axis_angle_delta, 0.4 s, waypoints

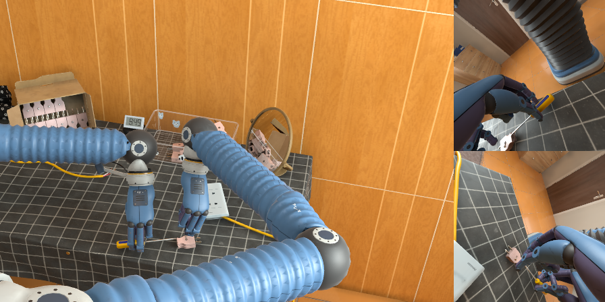R 686 -278 665, 0 30 -96, -90 -41 -13, 2, tips 17 29 144, 15 58 142, 6 34 81, -9 31 71. L 627 -169 641, 1 1 -100, 94 33 1, 11, tips 15 -28 144, 24 -55 143, 7 -52 142, -9 -36 58. Camera -521 -616 1936, 76 15 -64, 22 -97 3

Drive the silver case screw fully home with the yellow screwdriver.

right position: -0.2 -0.5 0.7; rotation: -0.09 0.53 -0.84 25.5; gripper: 2.5; thumb: -0.2 -1.9 -0.1; index: -0.1 1.4 0.0; middle: 0.0 0.1 0.1; ring: 0.0 0.0 0.0
left position: 0.0 0.0 0.0; gripper: 0.0; thumb: 0.3 -2.7 -0.3; index: -0.4 1.7 -0.8; middle: -0.1 1.0 -0.5; ring: 0.0 0.1 0.0
